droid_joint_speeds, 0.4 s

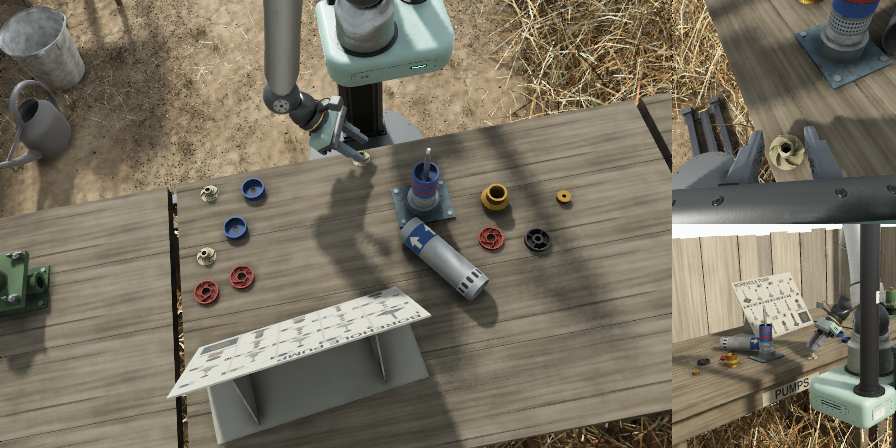R joints 38 28 -1 134 58 53 21, 373 -77 45, 25 66 -71, 93 -36 0, 40. Torso joints 465. Base. Camera 1102 -171 1124, -45 1 -89, 17 98 -8

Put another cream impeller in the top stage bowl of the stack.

[0.01, 0.12, 0.02, -0.01, 0.06, -0.06, -0.11, 0.64, 0.000, 0.000, 0.000, 0.000]
